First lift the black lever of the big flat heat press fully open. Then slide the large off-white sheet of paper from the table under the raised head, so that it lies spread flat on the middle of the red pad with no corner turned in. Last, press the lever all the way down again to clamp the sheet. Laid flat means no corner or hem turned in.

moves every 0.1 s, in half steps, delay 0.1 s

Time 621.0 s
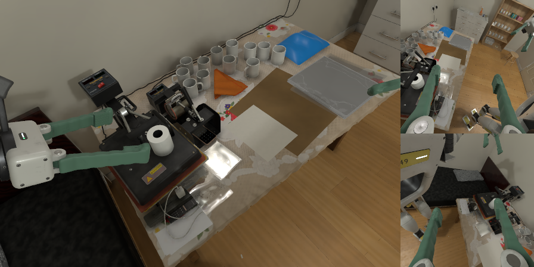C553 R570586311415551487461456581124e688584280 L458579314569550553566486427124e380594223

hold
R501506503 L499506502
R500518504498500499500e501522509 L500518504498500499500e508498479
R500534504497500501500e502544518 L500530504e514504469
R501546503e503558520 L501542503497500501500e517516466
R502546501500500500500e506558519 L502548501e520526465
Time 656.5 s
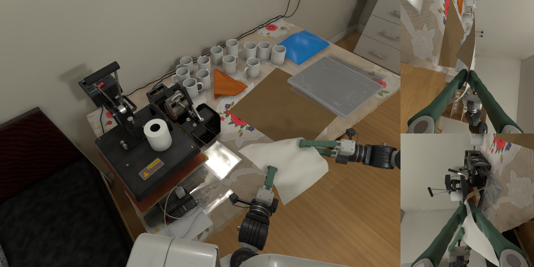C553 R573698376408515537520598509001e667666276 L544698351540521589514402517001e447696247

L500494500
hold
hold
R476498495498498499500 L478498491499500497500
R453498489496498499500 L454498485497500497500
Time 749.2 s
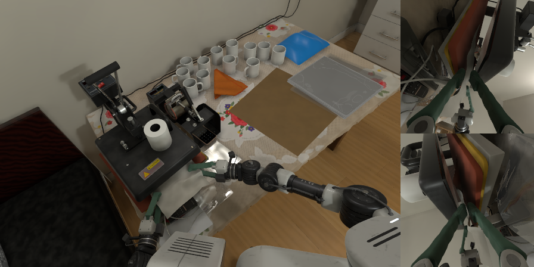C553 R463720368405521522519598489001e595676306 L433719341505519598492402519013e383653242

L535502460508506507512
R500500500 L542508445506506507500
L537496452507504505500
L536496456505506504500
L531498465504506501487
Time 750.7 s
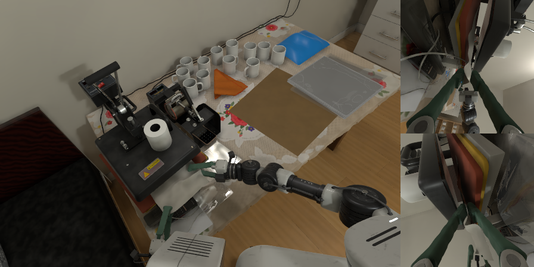C553 R463720368405521522519598489001e594676306 L445719327510512599499401513016e388660228

L509502499499500497494
L516502497497500497484
L513500499
hold
hold
hold
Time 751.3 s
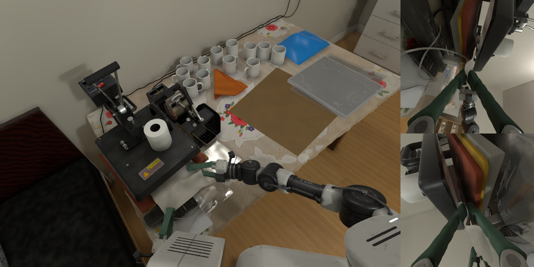C553 R463720368405521522519598489001e594676306 L447719326510514599497401514001e389662227

hold
hold
hold
hold
hold
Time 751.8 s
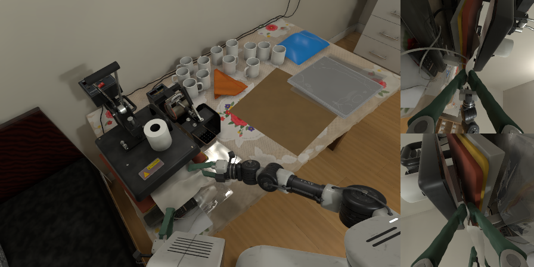C553 R463720368405521522519598489001e594676306 L447719326510514599497401514001e389662227

hold
R500500500
hold
hold
R500500500500500500511
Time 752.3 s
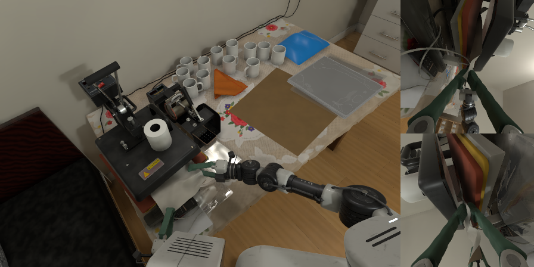C553 R463720368405521522519598489001e594676306 L447719326510514599497401514001e389661227

R500500500
hold
hold
R500506500498500499500
hold
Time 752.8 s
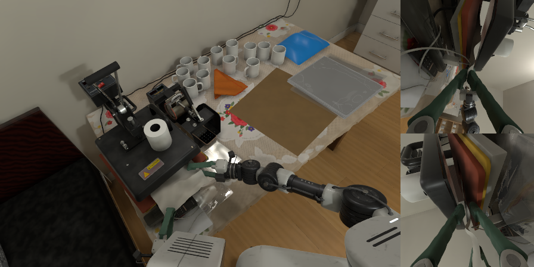C553 R463719368405520522518598489012e594676306 L447719326510513599497401514001e389662227

R503504499500500500515
R512500485505500504500
R525502469506500507512
R533508457505500504500
R533500457505502504500
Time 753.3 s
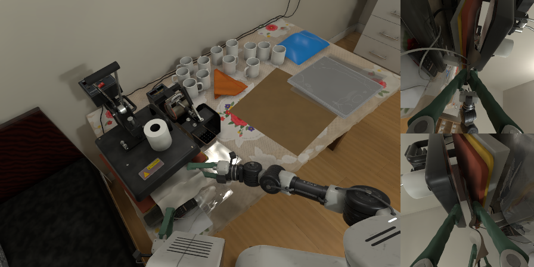C553 R466719364404517523516598492030e603680306 L447719326510514599497401514001e389662227

R529496458505502504500
R526500459503502503500
R528500459503502503500e547516494
R528500461503502503486e543514493
R518504475499502502500e526510495 L500500500
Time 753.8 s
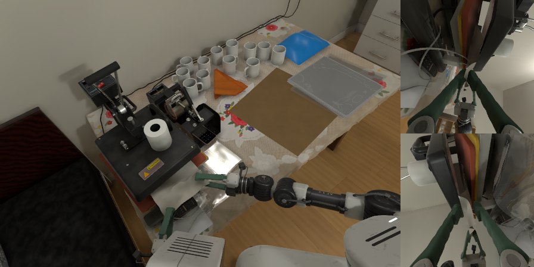C553 R474718353404513526513599496030e617685305 L447719326510514599497401514001e389662227

R506506489498500499500
R501506498
hold
hold
hold
